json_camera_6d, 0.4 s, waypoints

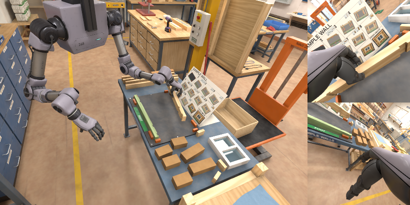R -337 162 921, -8 77 64, 99 14 -5, 96, tips 15 -12 123, 26 105 124, 5 106 125, -16 106 122, -40 102 103. L 166 -51 1296, -7 78 62, -98 5 -18, 21, tips 15 -29 124, 22 -64 125, 5 -64 125, -12 -43 56, -28 -40 51. Base. Camera 894, 8 -77 -64
{"right": {"position": [-0.337, 0.162, 0.921], "rotation": [0.133, -0.627, 0.767, 0.988, 0.145, -0.053], "gripper": 0.096, "thumb": [0.015, -0.012, 0.123], "index": [0.026, 0.105, 0.124], "middle": [0.005, 0.106, 0.125], "ring": [-0.016, 0.106, 0.122], "little": [-0.040, 0.102, 0.103]}, "left": {"position": [0.166, -0.051, 1.296], "rotation": [0.168, 0.624, -0.763, -0.983, 0.050, -0.175], "gripper": 0.021, "thumb": [0.015, -0.029, 0.124], "index": [0.022, -0.064, 0.125], "middle": [0.005, -0.064, 0.125], "ring": [-0.012, -0.043, 0.056], "little": [-0.028, -0.040, 0.051]}, "base": [0.000, 0.000, 0.000]}

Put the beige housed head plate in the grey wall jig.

{"right": {"position": [-0.337, 0.162, 0.921], "rotation": [0.133, -0.628, 0.766, 0.988, 0.144, -0.053], "gripper": 0.096, "thumb": [0.015, -0.012, 0.123], "index": [0.026, 0.105, 0.124], "middle": [0.005, 0.106, 0.125], "ring": [-0.016, 0.106, 0.122], "little": [-0.040, 0.102, 0.103]}, "left": {"position": [0.210, -0.021, 1.294], "rotation": [0.370, 0.592, -0.717, -0.927, 0.180, -0.330], "gripper": 0.006, "thumb": [0.017, -0.049, 0.118], "index": [0.021, -0.054, 0.122], "middle": [0.005, -0.054, 0.121], "ring": [-0.012, -0.043, 0.056], "little": [-0.028, -0.040, 0.051]}, "base": [0.000, 0.000, 0.000]}
